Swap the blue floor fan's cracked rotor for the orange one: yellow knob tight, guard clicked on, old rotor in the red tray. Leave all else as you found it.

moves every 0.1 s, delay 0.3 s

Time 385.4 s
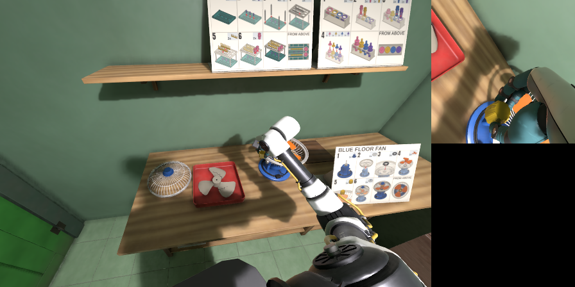C539 R557618376522597501462508592023t516529623i524569625m505566624r490543556l478542551e587609290

R544492530498487507500t503533486m500485494
R545497524498488508500t503531487i498479493m500486494
R543502517499490508500t503529489i497481494m500487495
R539506510500491508500t503527491i497483495m500488496
R528508503500493506500t503525491m500489496
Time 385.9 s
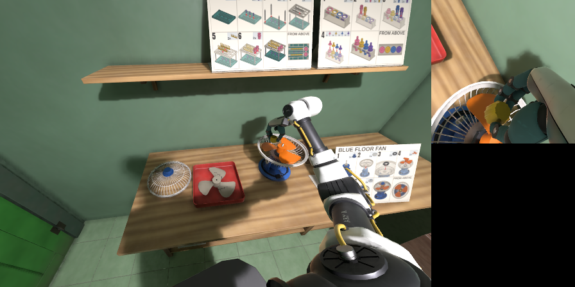C539 R576612395512599500440507580023t515529624i525568625m506565625r490543556l478542551e588595303

R516507499500495504500t503524492i497484496m500490496
R506509498500497502500t503523492i497486496m500491496
R502512498t502515496i498489497m500495498
R500510498t502514496i498490497
Rt502515496
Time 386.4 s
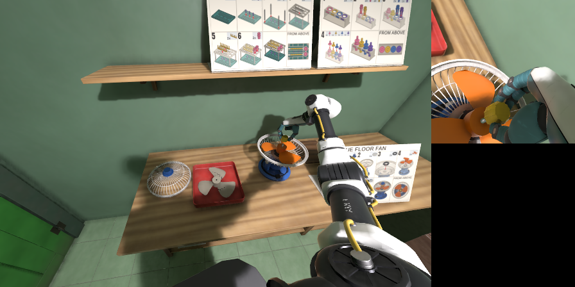C540 R590615399500600500430500571023t515528624i524568626m506565625r490543556l478542551e585585310

Rt502517495
Rt502519495i499488497m500493498
Rt502521493i499487496m500492497
hold
R499498497
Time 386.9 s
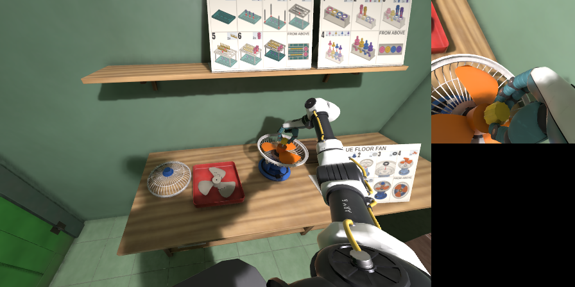C539 R591619399500600500429500571024t516527624i523568626m506565625r490543556l478542551e585586310

R498498495
hold
hold
R499497498
hold
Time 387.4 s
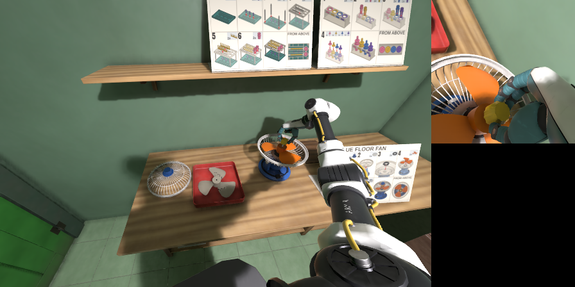C540 R591619399500600500429500571024t516528624i525568625m507565625r490543556l478542551e586586309

R499498498
R499500498
R500502499
R500504499
R499505499
Rt503522493i497486496m499492497
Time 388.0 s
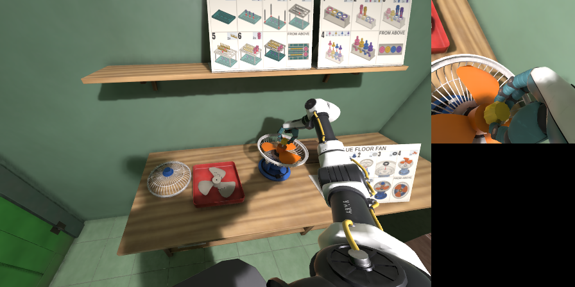C539 R591620399500600500429500571024t516528624i525568625m507565625r490543556l478542551e586587309

R499502497t503525491i497484495m499490496
Rt503522493i498486496m500492497
Rm500492497
hold
R499500497
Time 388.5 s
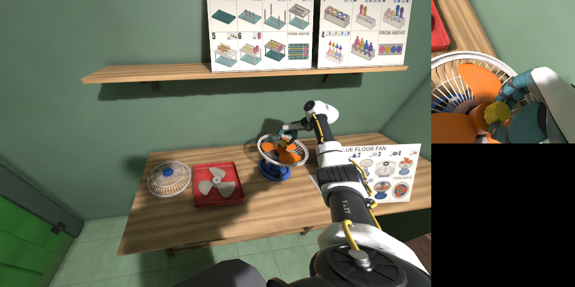C540 R591622399500600500429500571023t516528624i524568625m506565625r490543556l478542551e585587309

R499502498
R499504498
R499504498500501500500
R500503497500513500500
R500500497500528500500
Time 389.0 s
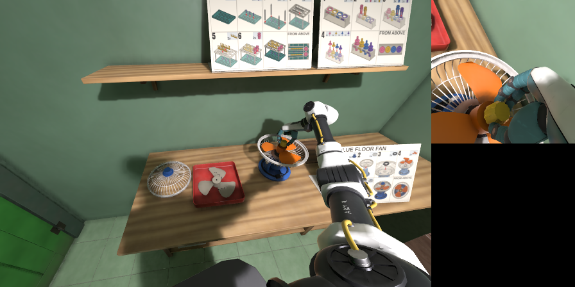C539 R591623399500600500429500571024t516528624i524568625m506565625r490543556l478542551e586587309

R500500497500538500500t503525491i497484495m500491496
R499500497500541500500t503528490i497483495m500489496
R499500498500542500500t503530489i497482495
R499500499500543500500i497482494m500488495
R499500499500548500500
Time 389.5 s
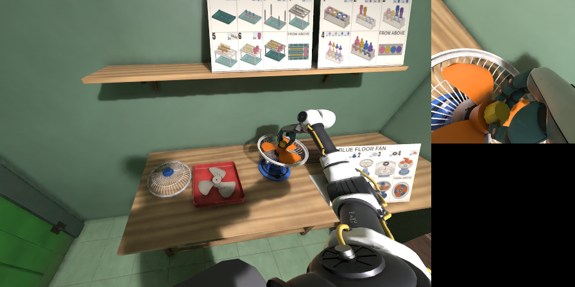C539 R591624399500600500463500593023t516528624i524568625m506565625r490543556l478542551e592592301

R499500500500554499500t503527490i497483495m499490496
R499500500500558499500t503526491i497484496m499491497
R500500501500559499500t503525491i498485496m499492497
R500500501500559499500i498486496m500493498
R500500500500558499500t503524492i498488496m500495498
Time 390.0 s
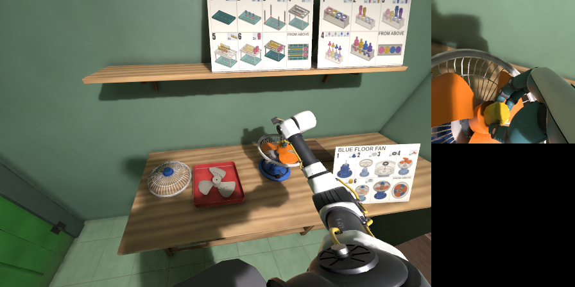C539 R591624399500600500545500589023t516527624i524567625m506564624r490543556l478542551e585602300

R500500500500549499500t504524493i498490497m500496499
R501500500499540499500t505523493
R501500500500535499500i499491497
R501500500500528499500
R501500500500515499500
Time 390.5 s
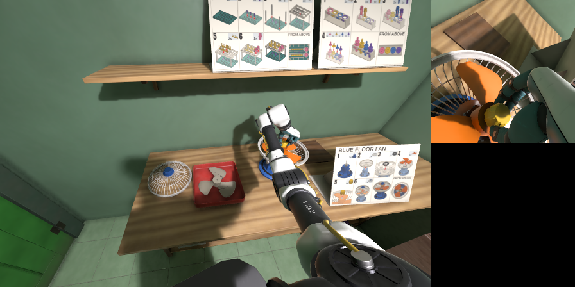C539 R592624399499600500599501516024t513525624i523565625m506563625r490543556l478542551e559600317

Rt504512498i499495499m500497499
Rt501500500i499500500m500499500
R502500500500493500500t501498500i500502500m500502500
R501500500500480500500t501497500i500504500m500504500
R500499499501471500500t502497500i500506500m500508500r500499502l500499501
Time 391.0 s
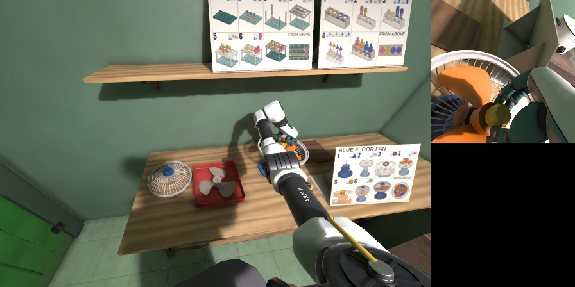C539 R591624399500600500599500485025t512524624i523565625m506564625r490543556l478542551e550588325

R499497497501465500500t502499500i500505500r500497504l501497503
R499496497500457500500t502500499m501504500r500499505l500499504
R498496497500448500500t501501500r500499503l500499503
R498497498501443500500r500500502l501499505
R498497498501441500500t500501500r500500502
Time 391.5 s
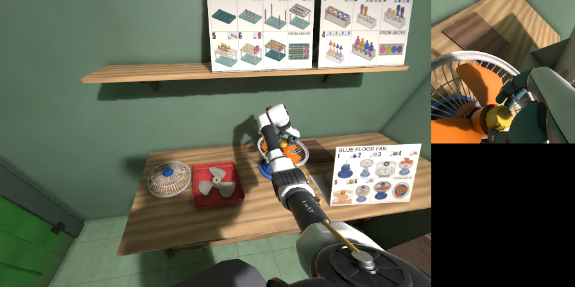C540 R591625399500600500596500528037t514520624i523571625m506572625r490541559l478540553e557600316

R498497499500441501500t500501500r500500502l501500504
R498497499500442501500r500500502l500500502
R498496499500448501500r500500502
R498496499501453501500r500500502
R498496500501456502500
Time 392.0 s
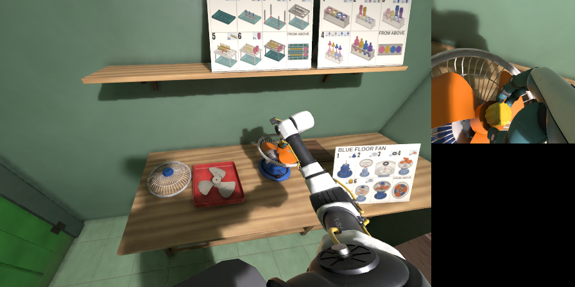C539 R590625399501600499526501596036t515521624i523572625m506572625r490541563l479539559e584603300

R499497500500458501500r500499501
R500497500500460501500r500499501
R498498499500467501500t500505500i500491500m500496500
R497498499501481501500
Ri500496500m500496500
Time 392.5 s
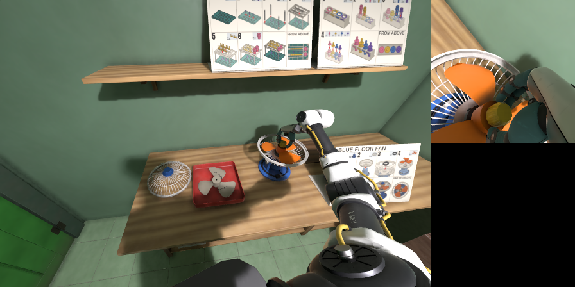C539 R590624399501600499448501585036t515521624i523572625m506572625r490540565l478539560e591592301

Rt500499500i500502500m500496500
Rm500496500
Rt501507499i500497500m500498500
R499498498t502522494i499489497m499492496r500501498l501501498
R500498498500508499500t502522494i499489497m499491496r500500497
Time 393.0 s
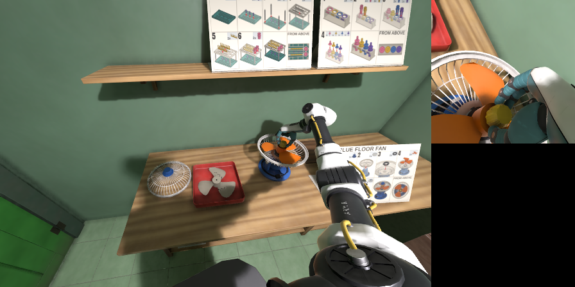C539 R590624399500600500429500570029t515523624i523567625m506567625r490540566l478539560e585588309

R500498498500523499500t502524492i498488496m499490495r500500497l501500497
R500498498500535500500t503527491i498487496m500489496r500500497l501500497
R499497498500539500500t503531489i498485495m500487495r500500497
R499497498501541500500t503532487i498483494m500486494r500500497l500500498
R498498498501541500500t504535485i497482493m499484492r500500497l500500498
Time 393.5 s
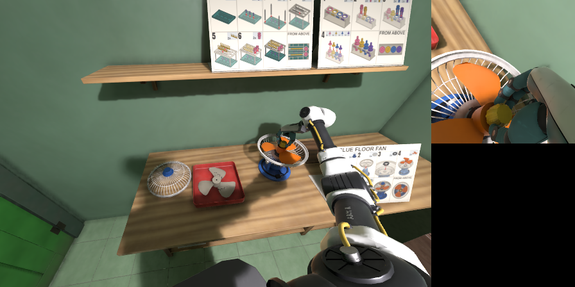C539 R590624399501600500445501584024t515527624i524565625m506565624r490540563l479539557e589591305

R498498499500547500500t504533486i497482494m499484493l500500498
R499498499500553500500t504530488i497483494m500485494r500501497l500501498
R499498499500557500500t504528490i498484495m500486495l500501498
R499498499500559500500t504526491i498486495m500488495
R499498499500559500500t503524492i498487496r500501499l500501499
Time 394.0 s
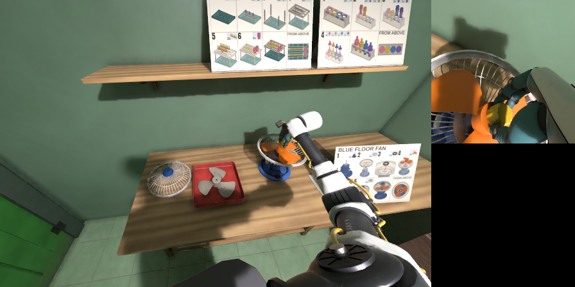C539 R590624399500600500519500598023t514528624i524565625m505566624r490540559l479540553e590599297

R499498499499559499500t503522493i497488496m500490496
R499498498499552499500t503521493r499502499
R499498498499543499500i498489497m500491497
R499498498499536500500t503522493i498488496m500490496
R499498498500529500500t503525492i498487496m500489496
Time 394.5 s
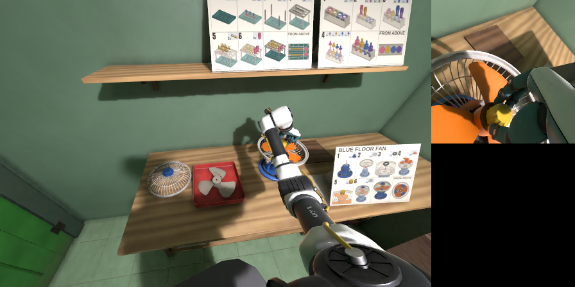C539 R590624399500600500594500533024t515527624i524565625m506566625r490542556l478541551e563604312

R499498497500517500500t503526491i498486495m500488495
Rt502516496i499491498m500493498
Rt500503500i500499500m500499500
R499498498500494500500t500498500i500502500m500502500
R499498498500482500500t500496500i500504500m500504500
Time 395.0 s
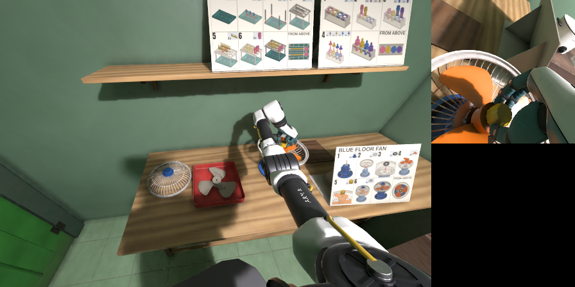C540 R590624399500600500599500485024t514527624i524565625m506566625r490543556l478541551e550589323

R499498498500471500500t500495500i499504500m500504500
R499498498500465500500m500503500
R500498498500457500500i500502500r500499502l500499502
R500498498500448500500r501497503l500499504
R500498498500444500500r500498506l500499503
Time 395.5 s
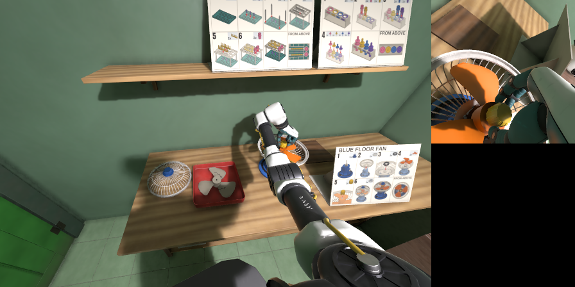C540 R590624399500600500599500513033t514522624i524570625m506571625r490543556l478541551e554597319

R499497498500442501500t501500500m500501500r500499504l501499505
R499497499500442501500
R499497499501442501500r500500502l501499504
R499497499501447501500i500501500r500500502l500500502
R499497499501453502500r500500502
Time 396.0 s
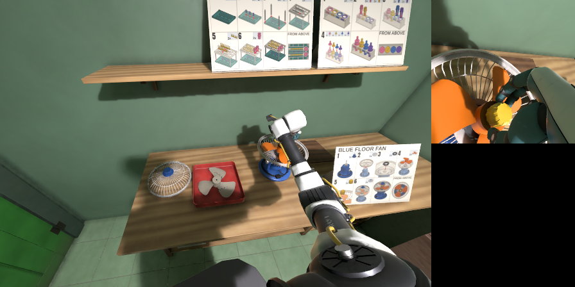C539 R590625399501600499548500588036t515521624i524572625m506572625r490540562l478540557e577606303

R499497500500456502500r500500502l500500501
R500497500500459501500r500500502
R500498500500460501500
R499498499500466501500t500505500i500495500m500495500
R498498499501480501500
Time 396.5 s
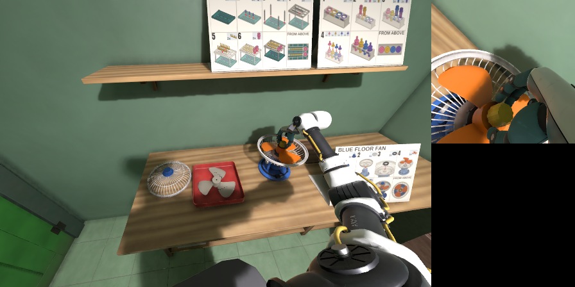C539 R590624399501600500462501592037t515521624i524572625m506572625r490540565l478539560e593594299

R498498498501492500500t500505500i500495500m500495500
R499498497t500499500i500495500m500495500
Rt500503500i500499500m500499500
Rt501517496i499493498m500494498r500500499l501500498
Rt503531489i498486495m500488494r500500497l501500497
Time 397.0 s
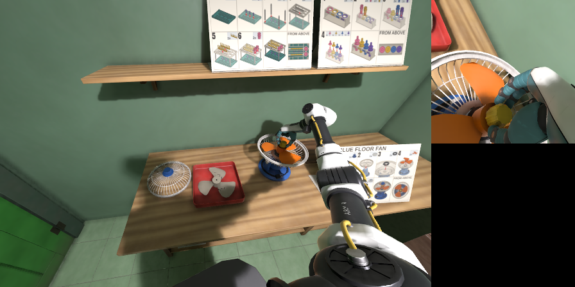C540 R590624399500600500429500570028t515524625i524567626m506567625r490540566l478539560e586588308

R500498498500507500500t504537484i497482493m499483492
R500498499500521499500t504535485i497483494m499484493r500500497l501500497
R499497498500534499500t504537484i497481493m499482492r500500497
R499497498500540500500t504535485m500483493l501500498
R499498499501541500500t503532487i498483494m500484493r500500497l500500498
